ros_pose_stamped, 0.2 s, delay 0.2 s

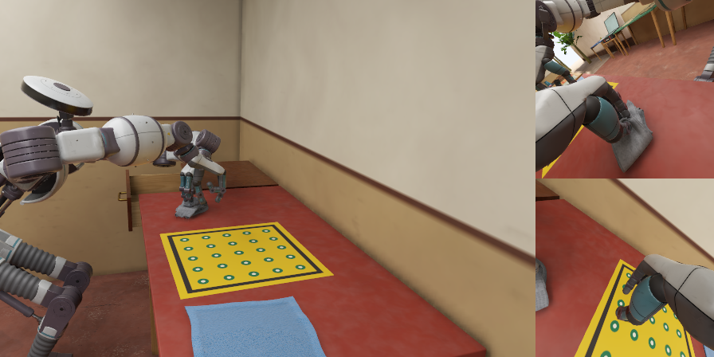R 721 -292 927, 0 0 -100, 99 15 0, 17, tips 21 31 153, 23 84 155, 8 54 93. L 649 -49 856, -5 -13 -99, 42 90 -14, 10, tips 22 -45 151, 30 -73 153, 6 -77 153. Base. Camera 655 -1689 1379, 18 95 -26, 98 -18 4
right_pose: {position: {x: 0.7213, y: -0.2917, z: 0.9271}, orientation: {x: 0.653, y: 0.758, z: 0.001, w: 0.000}}
right_gripper: {position: 0.0173}
right_thumb: {thumb_x: 0.0213, thumb_y: 0.0313, thumb_z: 0.1533}
right_index: {index_x: 0.0229, index_y: 0.0844, index_z: 0.1547}
right_middle: {middle_x: 0.0081, middle_y: 0.0537, middle_z: 0.0927}
left_pose: {position: {x: 0.6493, y: -0.0490, z: 0.8561}, orientation: {x: -0.218, y: -0.973, z: 0.070, w: 0.011}}
left_gripper: {position: 0.0095}
left_thumb: {thumb_x: 0.0223, thumb_y: -0.0451, thumb_z: 0.1510}
left_index: {index_x: 0.0296, index_y: -0.0726, index_z: 0.1530}
left_middle: {middle_x: 0.0060, middle_y: -0.0775, middle_z: 0.1533}
base: {forward: 0.0000, left: 0.0000, turn_left: 0.000}

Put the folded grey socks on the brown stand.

right_gripper: {position: 0.0172}
right_thumb: {thumb_x: 0.0211, thumb_y: 0.0314, thumb_z: 0.1526}
right_index: {index_x: 0.0228, index_y: 0.0840, index_z: 0.1547}
right_middle: {middle_x: 0.0080, middle_y: 0.0539, middle_z: 0.0929}
left_pose: {position: {x: 0.6475, y: -0.0532, z: 0.8561}, orientation: {x: -0.218, y: -0.973, z: 0.070, w: 0.011}}
left_gripper: {position: 0.0023}
left_thumb: {thumb_x: 0.0224, thumb_y: -0.0487, thumb_z: 0.1511}
left_index: {index_x: 0.0296, index_y: -0.0684, index_z: 0.1531}
left_middle: {middle_x: 0.0060, middle_y: -0.0733, middle_z: 0.1533}
